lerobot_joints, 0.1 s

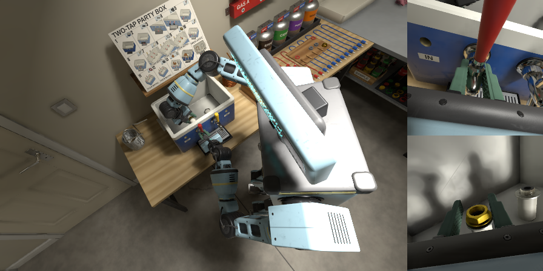R joints 109 34 -124 78 105 -91 -88, 463 -329 147, -38 -28 -88, -72 -51 47, 42. L joints 49 2 -76 101 -2 -48 -138, 387 -218 163, 55 -75 -37, -80 -59 1, 23. Torso joints 501. Base. Camera 207 273 1079, 17 -46 -87, -99 -5 -16
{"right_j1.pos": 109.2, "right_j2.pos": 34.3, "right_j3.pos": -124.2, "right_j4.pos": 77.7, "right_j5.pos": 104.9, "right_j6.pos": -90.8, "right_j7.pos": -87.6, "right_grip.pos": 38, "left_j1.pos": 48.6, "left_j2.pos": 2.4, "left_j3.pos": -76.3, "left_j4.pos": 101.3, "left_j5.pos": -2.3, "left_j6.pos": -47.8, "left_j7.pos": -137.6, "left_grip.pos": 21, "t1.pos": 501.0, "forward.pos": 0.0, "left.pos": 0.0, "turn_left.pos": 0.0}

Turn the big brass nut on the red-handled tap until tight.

{"right_j1.pos": 111.7, "right_j2.pos": 43.4, "right_j3.pos": -123.0, "right_j4.pos": 88.9, "right_j5.pos": 100.1, "right_j6.pos": -78.3, "right_j7.pos": -84.5, "right_grip.pos": 38, "left_j1.pos": 48.3, "left_j2.pos": 2.3, "left_j3.pos": -76.4, "left_j4.pos": 100.8, "left_j5.pos": -2.3, "left_j6.pos": -47.2, "left_j7.pos": -137.5, "left_grip.pos": 0, "t1.pos": 502.4, "forward.pos": 0.1, "left.pos": -0.1, "turn_left.pos": 0.0}
